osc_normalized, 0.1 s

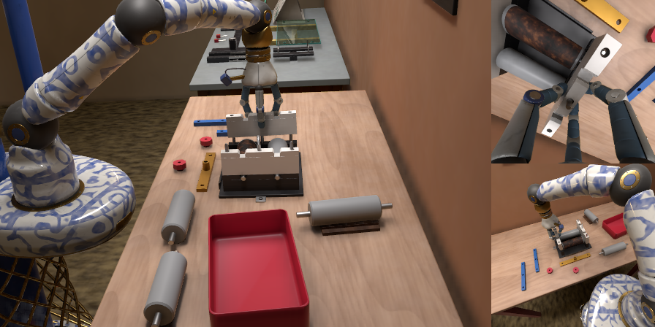R 436 372 112, 4 -8 -100, -34 94 -9, 25, tips 0 -18 149, 19 12 148, -18 12 148. Base. Camera 934 -811 627, -38 81 -44, 92 39 -6

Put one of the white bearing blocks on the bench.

[0.000, 0.000, 0.086, 0.000, 0.000, 0.000, 0.90, 0.000, 0.000, 0.000, 0.000, 0.000, 0.000, 0.000, 0.000, 0.000, 0.000, 0.000, 0.000]
